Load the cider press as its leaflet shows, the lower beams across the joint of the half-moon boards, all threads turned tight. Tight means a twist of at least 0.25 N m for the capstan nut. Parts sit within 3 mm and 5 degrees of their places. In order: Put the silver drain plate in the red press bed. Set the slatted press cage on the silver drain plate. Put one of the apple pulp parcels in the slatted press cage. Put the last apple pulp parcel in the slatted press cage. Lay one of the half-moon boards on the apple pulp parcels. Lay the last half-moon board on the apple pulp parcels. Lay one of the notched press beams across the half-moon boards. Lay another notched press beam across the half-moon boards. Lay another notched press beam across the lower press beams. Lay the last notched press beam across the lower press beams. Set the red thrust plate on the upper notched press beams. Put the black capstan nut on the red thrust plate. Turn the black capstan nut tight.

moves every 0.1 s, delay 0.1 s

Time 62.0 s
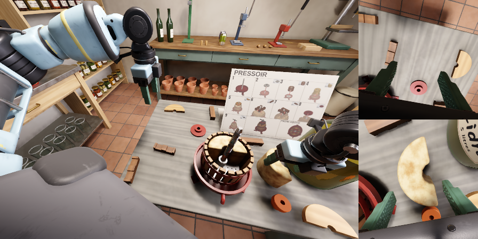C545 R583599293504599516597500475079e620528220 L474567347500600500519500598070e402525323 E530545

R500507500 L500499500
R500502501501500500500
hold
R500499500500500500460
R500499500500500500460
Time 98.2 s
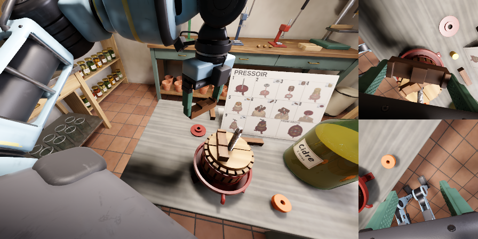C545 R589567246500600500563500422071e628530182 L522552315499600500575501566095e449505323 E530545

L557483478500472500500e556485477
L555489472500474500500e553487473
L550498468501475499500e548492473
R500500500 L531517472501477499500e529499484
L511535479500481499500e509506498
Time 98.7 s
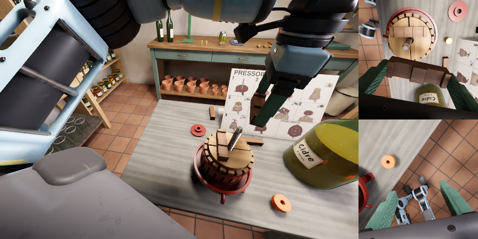C545 R589567246500600500563500422071e628530182 L550547301499600500533500594095e475500310 E530545

L495547490500488499500e496512510
L488549499500494500500e491516515
L489540502499498500500e492514513
L492527502
L496513501
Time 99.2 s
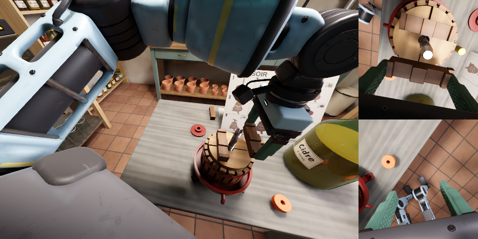C545 R589567246500600500563500422071e628530182 L547570297500600499518501598095e472507315 E530545

hold
hold
hold
L495501501
L490503502
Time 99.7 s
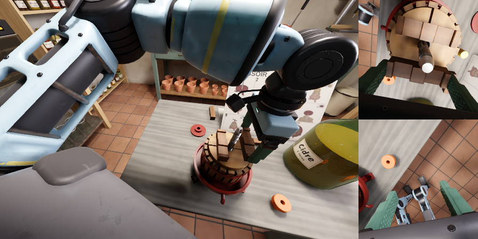C545 R589567246500600500563500422071e628530182 L546572297500600499518501598095e472507316 E530545

L492505502501500500500
L496507501
L499508500
L500507500
L500507500
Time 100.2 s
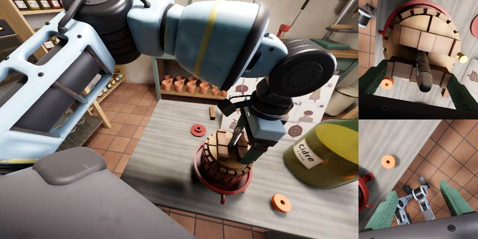C545 R589567246500600500563500422071e628530182 L544575298500600500518500598095e470508318 E530545

L500506500
L500504499
L500501499500500500512
hold
L500501500
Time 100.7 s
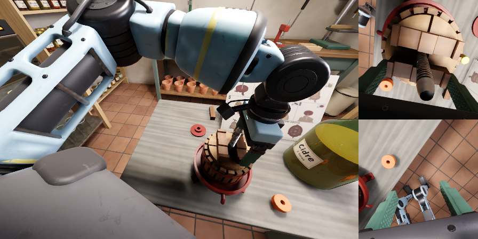C545 R589567246500600500563500422071e628530182 L544577298500600500518500598107e470509318 E530545

hold
hold
hold
L500490500
L498479501
L487472506e484486500
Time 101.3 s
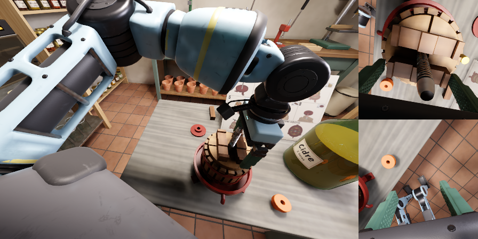C545 R589567246500600500563500422071e628530182 L544573298500600500518500598107e469508318 E530545

L475471514e471485504
L465475523e461489508
L461481532e457501513
L469486542e465513515
L483491548e481515511
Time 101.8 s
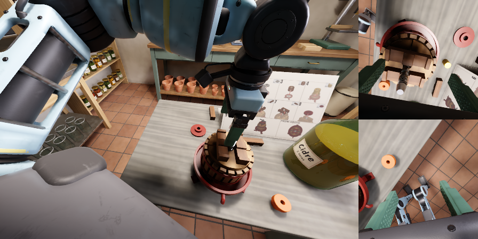C545 R589567246500600500563500422071e628530182 L528561310500600500518500598107e450506323 E530545

L507497548e505511504
L527502544e528508498
L538506535e541509494
L539508525500500500500e543511492
L531510515
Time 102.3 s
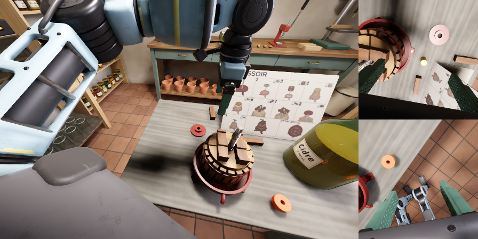C545 R589567246500600500563500422071e628530182 L538561333500600499518501598107e463512322 E530545

L521510508
L511507504
hold
hold
hold
